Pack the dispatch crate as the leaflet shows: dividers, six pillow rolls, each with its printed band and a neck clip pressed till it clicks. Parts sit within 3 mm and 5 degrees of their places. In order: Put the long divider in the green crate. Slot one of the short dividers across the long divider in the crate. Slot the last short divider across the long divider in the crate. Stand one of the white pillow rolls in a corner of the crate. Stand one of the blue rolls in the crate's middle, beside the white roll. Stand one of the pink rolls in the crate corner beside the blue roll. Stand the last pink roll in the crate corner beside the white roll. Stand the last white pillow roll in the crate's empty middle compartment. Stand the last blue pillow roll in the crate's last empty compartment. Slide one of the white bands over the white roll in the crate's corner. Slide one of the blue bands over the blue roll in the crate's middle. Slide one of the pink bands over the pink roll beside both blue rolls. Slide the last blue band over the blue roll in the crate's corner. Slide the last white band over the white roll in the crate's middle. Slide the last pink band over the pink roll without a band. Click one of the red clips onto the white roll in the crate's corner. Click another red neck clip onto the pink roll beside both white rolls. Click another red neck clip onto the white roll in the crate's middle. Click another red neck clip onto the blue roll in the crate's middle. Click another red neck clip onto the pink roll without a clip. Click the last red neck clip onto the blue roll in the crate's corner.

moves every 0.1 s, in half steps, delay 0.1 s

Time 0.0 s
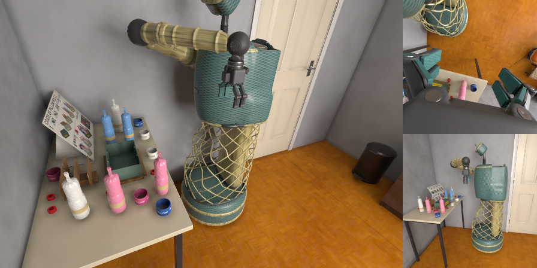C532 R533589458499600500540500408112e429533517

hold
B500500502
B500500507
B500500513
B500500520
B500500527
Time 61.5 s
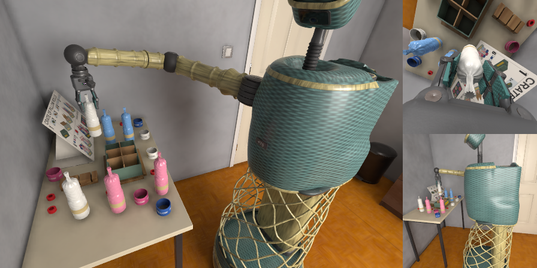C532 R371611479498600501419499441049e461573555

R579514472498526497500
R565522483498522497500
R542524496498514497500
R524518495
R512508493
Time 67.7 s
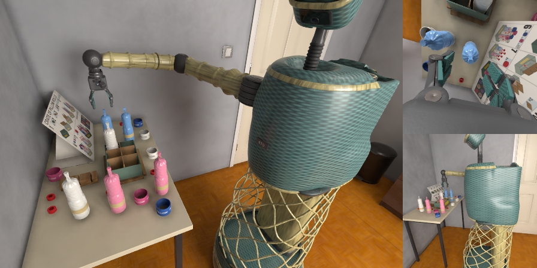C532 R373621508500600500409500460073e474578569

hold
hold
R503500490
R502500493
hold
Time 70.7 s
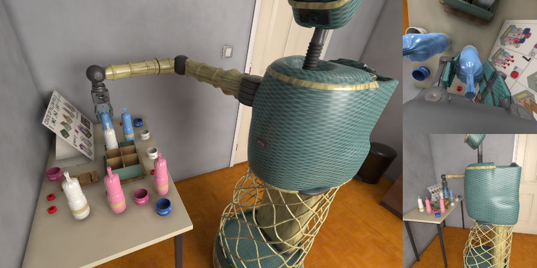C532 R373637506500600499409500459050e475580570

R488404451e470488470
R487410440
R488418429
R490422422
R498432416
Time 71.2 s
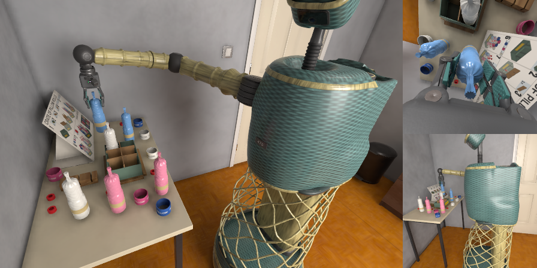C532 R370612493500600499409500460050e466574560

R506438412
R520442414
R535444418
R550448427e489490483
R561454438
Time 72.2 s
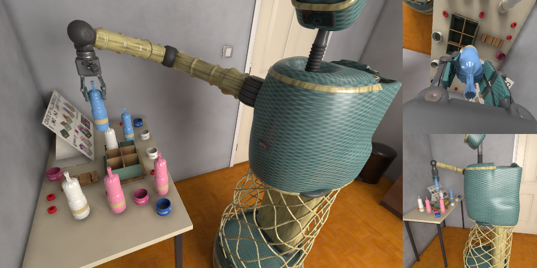C532 R394588455499600500408499460050e459565549

R514600495e508536517
R501598502
R500582503
R504554499
R504532499
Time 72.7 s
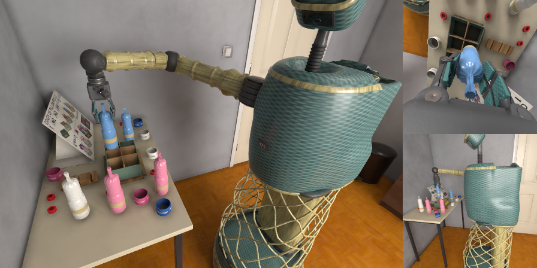C532 R399612453500600500409500460050e461572554

R503514498
R502504499
hold
hold
hold
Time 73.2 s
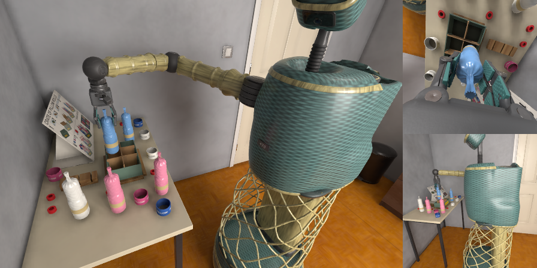C532 R399617453500600500409500460050e461574554

hold
hold
R500516500
R498536501
R497550500
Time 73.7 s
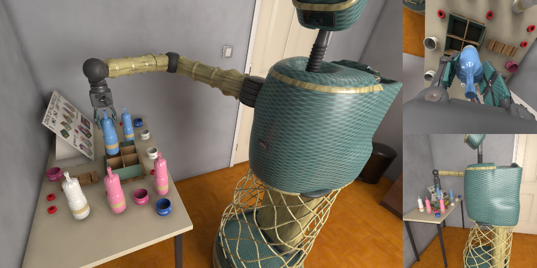C532 R399619453500600500409500460050e461574554

R500556500
R502564499
R502566499e500526503
R502556499e500522500
R500544500
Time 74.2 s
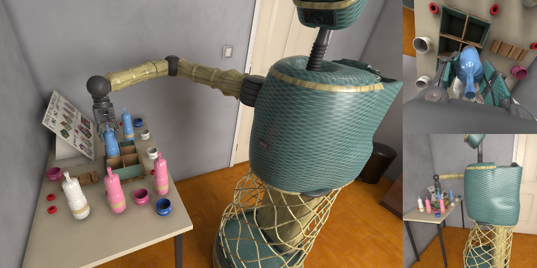C532 R399636453500600500409500459050e461579555

R500528500
R502516499
hold
R502500499
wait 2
R502500499500500500515
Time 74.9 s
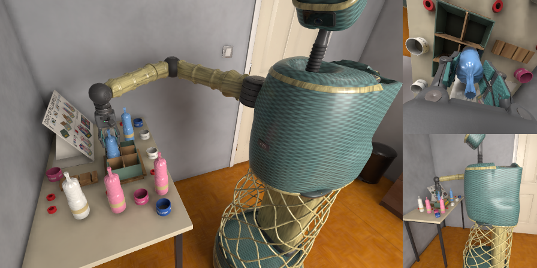C532 R399642453500600500409500459050e461580555

R502500499500500500507
hold
hold
hold
hold
R500474500
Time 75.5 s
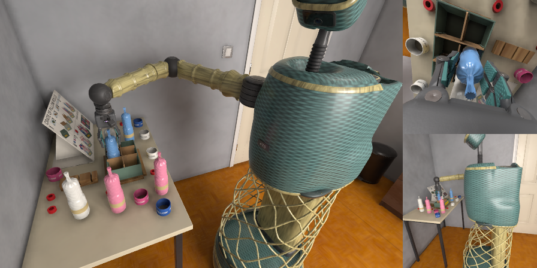C532 R399642453500600500409500459057e461580555

R502446499
R506420491
R510410477
R518416454
R525432431502500499515e468480454
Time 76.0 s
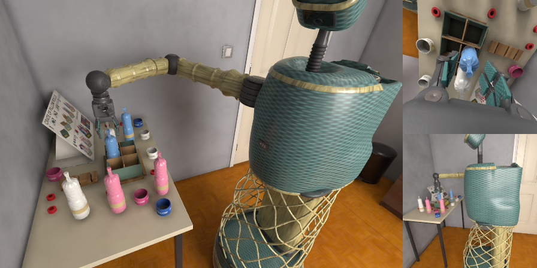C532 R400627451500600499409499460057e461576554

R530454417e462484444
R533472409e461484439
R534486403e460486435
R536496402e462490434
R536504402e465494434
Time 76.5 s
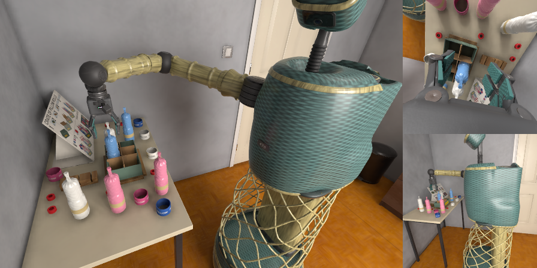C532 R408615428500600500408500460072e451571539

R536506402e464498427
R536510402
R535512405
R531514416
R525516431
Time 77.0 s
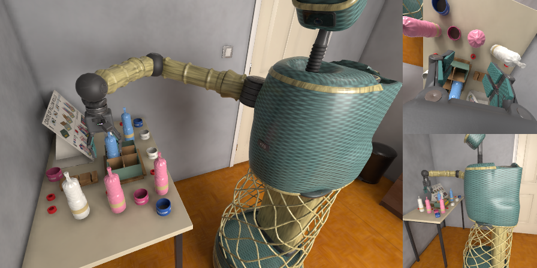C532 R418617402500600501409500460072e442569518

R517518457
R509516478
R504508492
hold
hold
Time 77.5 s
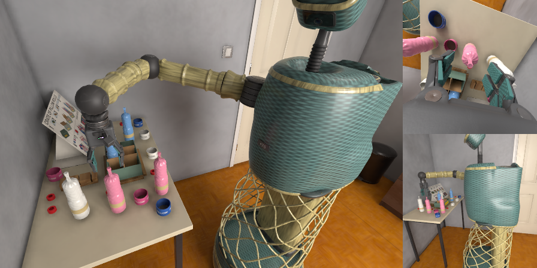C532 R422621391500600500409500460072e439569509

hold
hold
R500500500
hold
R498500501
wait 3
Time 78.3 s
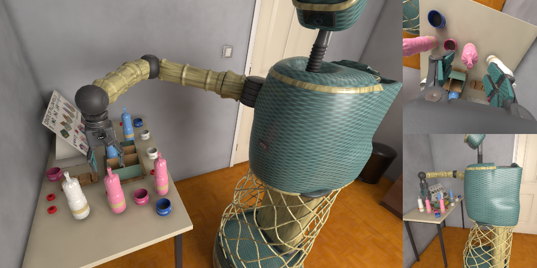C532 R421621391500600500409500460072e439569510

R501520502e500514503
R500542503e499524506
R498560501e498532504
R500570500
R500566500
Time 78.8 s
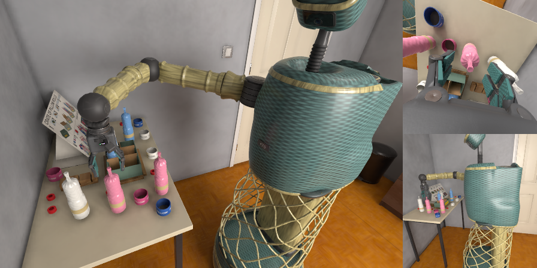C532 R421630392500600500409500460072e439574510

R500554500500500500486
R502536499
R502522499
R502508499
hold
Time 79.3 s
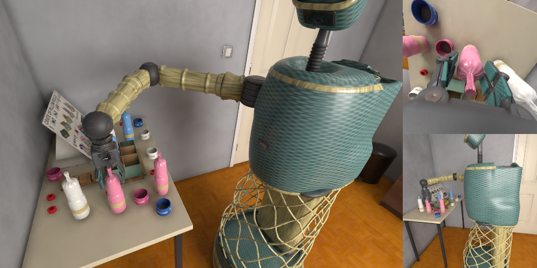C532 R421643392500600500409500460058e438579510

hold
R500498500500500500485
hold
hold
hold
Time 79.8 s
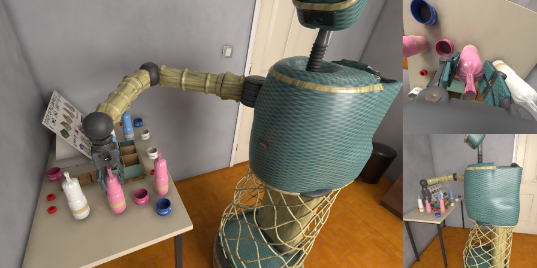C532 R421643392500600500409500460049e438579510

hold
R502500499500500500491
hold
hold
R498478504
R495452514
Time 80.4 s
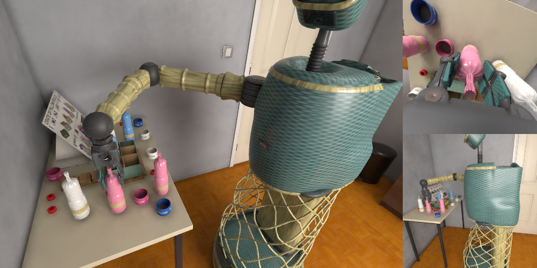C532 R421643392500600500409500460049e438579510

R490434533e510482530
R486432554
R479438569
R476448577
R474456581
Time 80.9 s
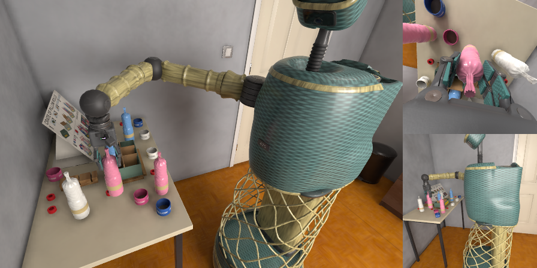C532 R417627403500600500409500460049e442573520

R473460583
R473466586e534500567
R473468586501500502500e532502558
R477476575e530502552
R482484562
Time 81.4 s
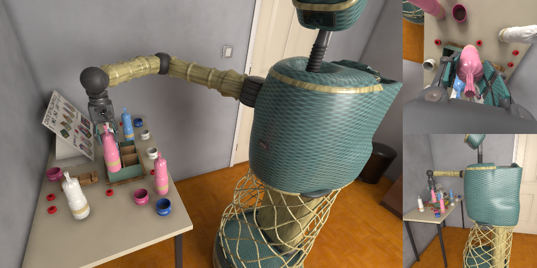C532 R409617426500600500409500460049e451572538

R488498540
R493506520
R498504507
R500500500
R502498499
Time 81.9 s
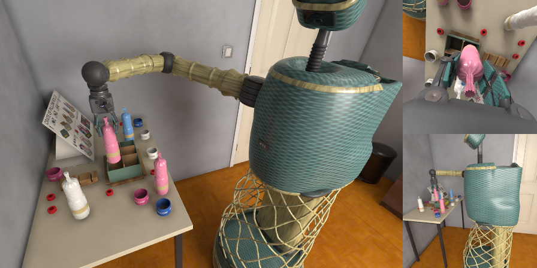C532 R406616436500600500409500460049e455572545

hold
hold
hold
R502498496
hold
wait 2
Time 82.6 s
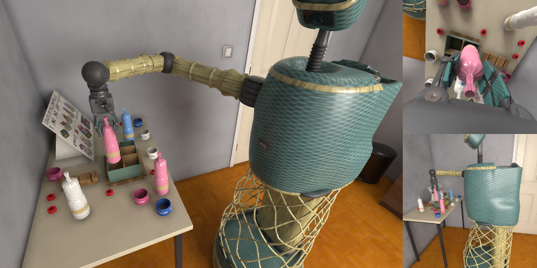C532 R406616436500600500409500460049e455572545

R501516502
R501536504
R500550503
R500558500
R502564499
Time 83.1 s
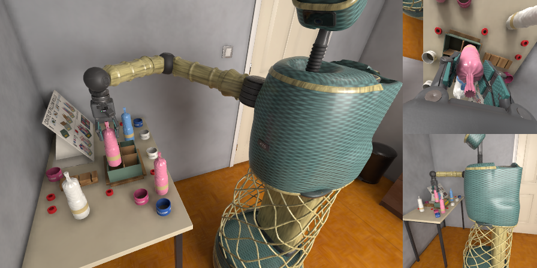C532 R406623437500600500409500460049e455574546

R502564499e502524506
R503558500e501526504
R502544499
R502528499
R502518499
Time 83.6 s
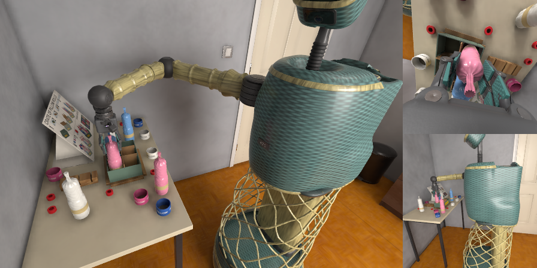C532 R406639437500600500409500460049e455579546

hold
R502502499
hold
hold
R502502499500500500515
R502502499500500500508
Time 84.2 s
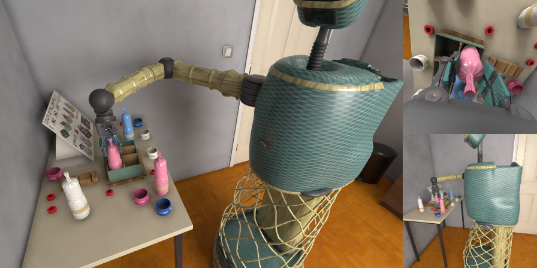C532 R406642437500600500409500460049e455580546

hold
hold
hold
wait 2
R500474500
R502444499
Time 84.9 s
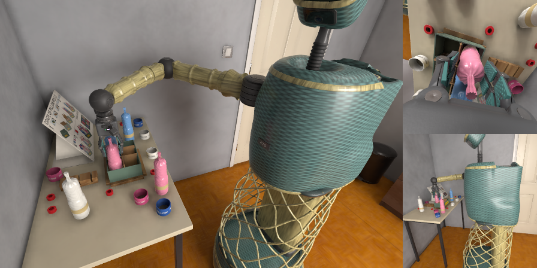C532 R406642437500600500409500460057e455580546

R503420498
R509408496
R527408489e499474496
R548418481500500500515e498480494
R569440472e497484492
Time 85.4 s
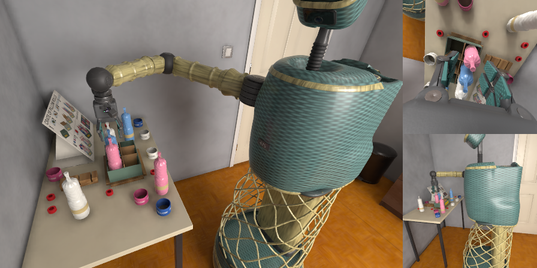C532 R410619435500600500409500460057e455573546

R584462466
R590486463
R593500464
R595510463
R595516463e487504480
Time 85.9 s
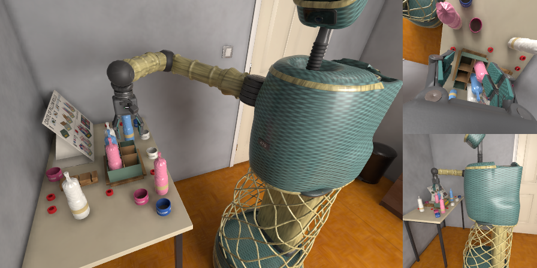C532 R434613426499600500409499460072e454570544

R596520461
R592524462
R581524468
R566524475
R542522483
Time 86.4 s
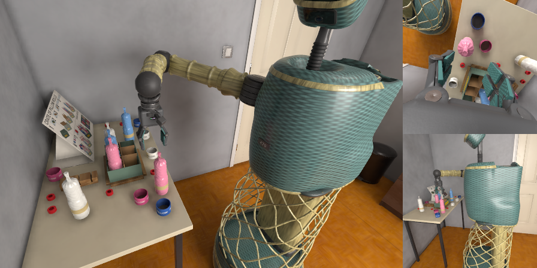C532 R458618418499600500409499460072e450569537

R523520490
R509512496
R505504496
hold
hold
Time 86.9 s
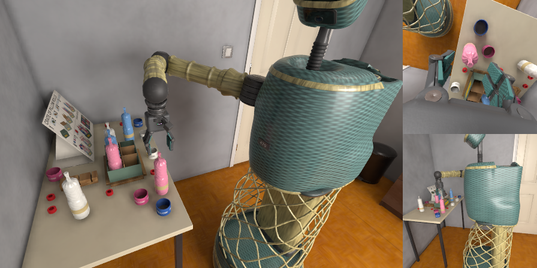C532 R462621416499600500409499460072e449570535

R498500501
hold
hold
hold
R500520500e500518500
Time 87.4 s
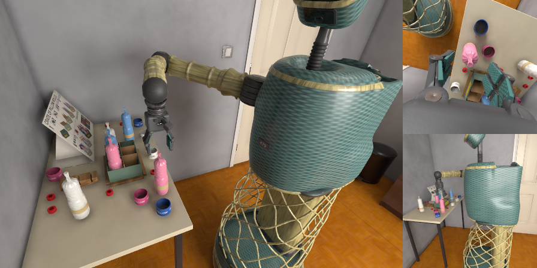C532 R462621416500600500409500460072e449570535

R498542501
R498560501
R499566498
R502564499
R500554500500500500486
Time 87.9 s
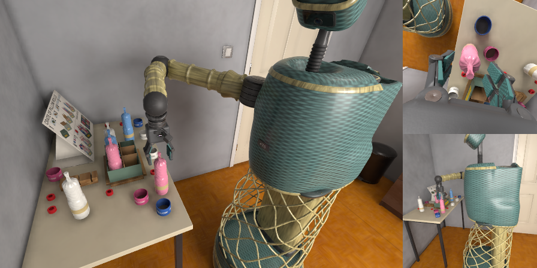C532 R462636416500600500409500460072e449575535

R500538500
R500522500
hold
R502502499
R502500499500500500485
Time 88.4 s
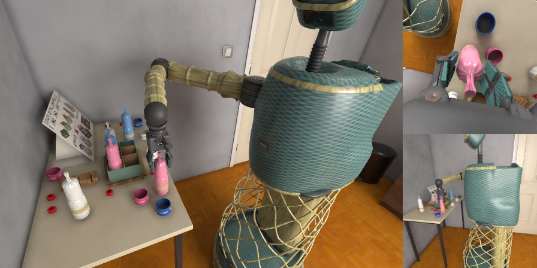C532 R462643416500600500409500460058e448579535

hold
hold
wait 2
R500500500500500500490
hold
hold
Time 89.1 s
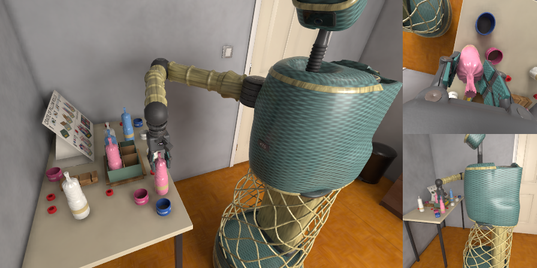C532 R462643416500600500409500460050e448579535

R497474502e502496503
R492448509e507488512
R478432524
R466428541
R454436555
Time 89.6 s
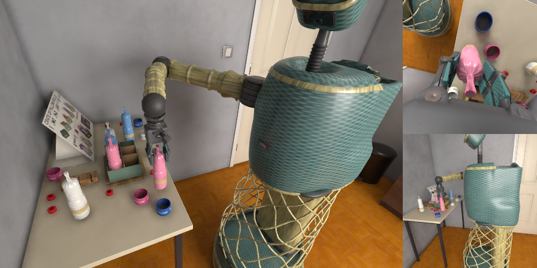C532 R459634419500600500409500460050e450576539

R445446563
R440458566e539502554
R439464569
R438470573
R436474574
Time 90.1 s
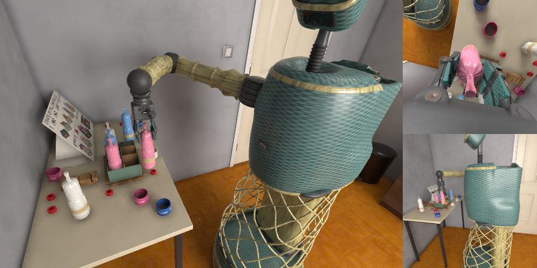C532 R444620436500600499409500459050e461574554

R436476574
R436478574
R436480574
R435482573
R435486573
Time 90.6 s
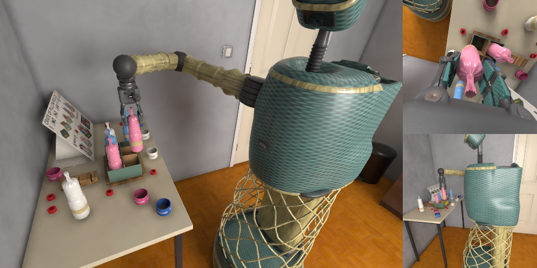C532 R425613457501600499409500459050e471575566

R436492571
R445504563
R456516551
R475522529
R490520510
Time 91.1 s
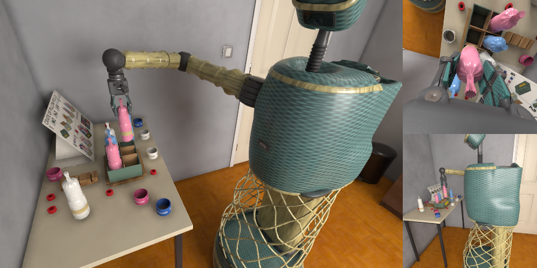C532 R409613475501600499409500460050e477576572

R497510500e498512501
Re499506498
hold
hold
hold
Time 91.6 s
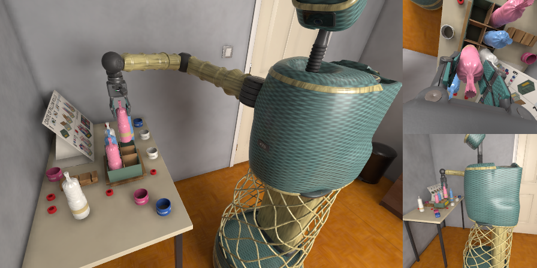C532 R408616477500600500409500460050e478577572

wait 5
R503498498
hold
hold
hold
R501516502
R502534503
